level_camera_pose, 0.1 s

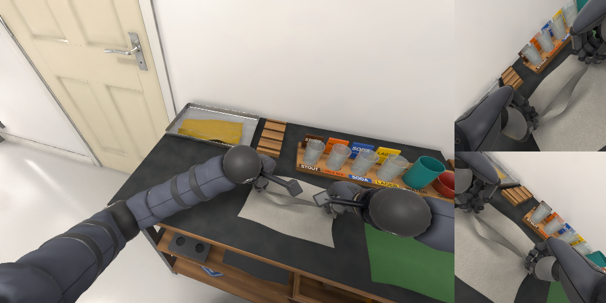R 267 483 252, 0 100 -2, 20 2 98, 0, tips 17 52 122, 21 66 125, 3 54 125, -13 56 121, -27 58 109. L 99 484 335, 1 100 2, -53 3 -85, 0, tips 16 -32 123, 22 -46 124, 8 -46 125, -13 -47 122, -28 -49 110. Base. Head 7 46. Camera 522, 0 72 70, 100 0 0
R567621313500600498520502598000t500500500i500500500m500500500r500500500l500500500 L525621334501600502447503415000t500500500i500500500m500500500r500500500l500500500 B500500500 E500500

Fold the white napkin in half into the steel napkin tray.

R567620313t501523487i500485495m501494497 L525620334t503473489i496515492m498507496
